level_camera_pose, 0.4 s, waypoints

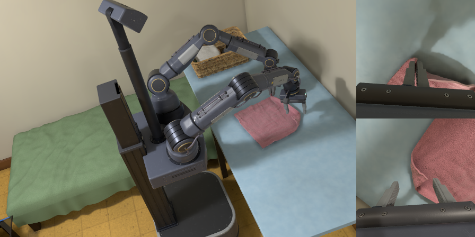R 277 1325 1309, 12 99 -5, -92 13 38, 70. L 197 1354 1496, 0 100 0, 83 0 -55, 3. Base. Camera 2201, -15 68 71, 98 22 0
R569831577512599495408513538070 L549838624500600500583500445003 B500500500

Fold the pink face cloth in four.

R568838579519598492409521537070 L549839624500600500583500445004
